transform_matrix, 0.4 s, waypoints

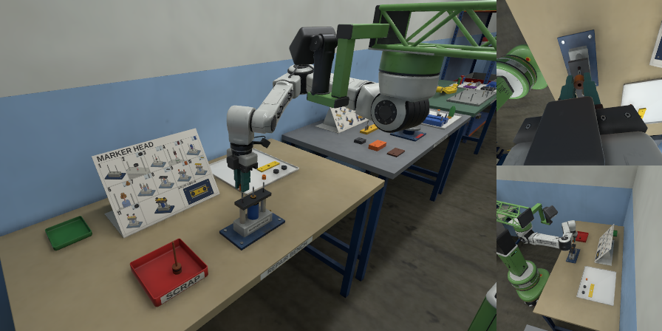R 602 336 999, 0 0 -100, 99 15 0, 19. Base. Camera -83 773 1484, 74 -50 -45, -56 -83 0
matrix: -0.147 0.989 -0.001 0.602 0.989 0.147 -0.001 0.336 0.000 -0.001 -1.000 0.999; gripper: 0.019
base: 0.000 0.000 0.000

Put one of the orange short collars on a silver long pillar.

matrix: -0.146 0.989 -0.002 0.602 0.989 0.146 0.004 0.336 0.004 -0.001 -1.000 0.992; gripper: 0.000
